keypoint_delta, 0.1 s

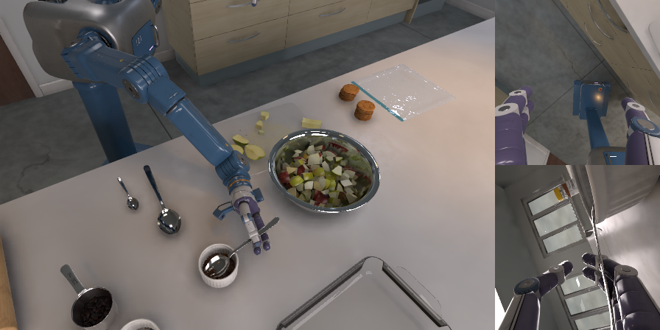R 34 648 346, 27 -3 -96, 34 94 7, 13, tips 0 -15 145, 12 15 147, -12 15 147. L 48 474 1250, 0 100 0, -23 0 -97, 126, tips 0 75 145, 12 -74 147, -12 -74 147. Camera 736, 1 75 66, 100 -1 0

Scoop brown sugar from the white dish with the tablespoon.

R495498497515506503515515507t500500500i500500500m500500499 L499500500501500500501500500
